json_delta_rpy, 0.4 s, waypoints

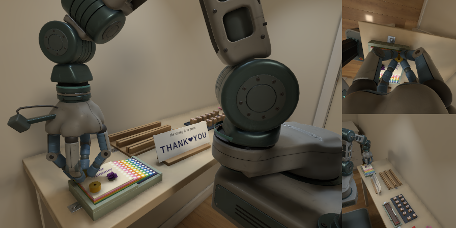R 357 383 860, 0 1 -100, 89 -46 0, 17, tips 0 -18 157, 17 0 158, 0 18 157, -18 0 158. Base. Camera -45 471 1106, 74 -61 -29, -63 -77 4

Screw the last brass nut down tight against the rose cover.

{"arm": {"position": {"x": 0.3, "y": -0.4, "z": 0.1}, "rotation": {"roll": 0.0, "pitch": 0.0, "yaw": 2.8}, "grip": 0.01, "thumb": {"thumb_x": 0.0, "thumb_y": 6.2, "thumb_z": -3.1}, "index": {"index_x": -11.2, "index_y": 1.0, "index_z": -5.2}, "middle": {"middle_x": 0.0, "middle_y": -9.2, "middle_z": -4.3}, "ring": {"ring_x": 10.2, "ring_y": 1.0, "ring_z": -5.2}}, "base": {"forward": 0.7, "left": 0.0, "turn_left": 0.0}}
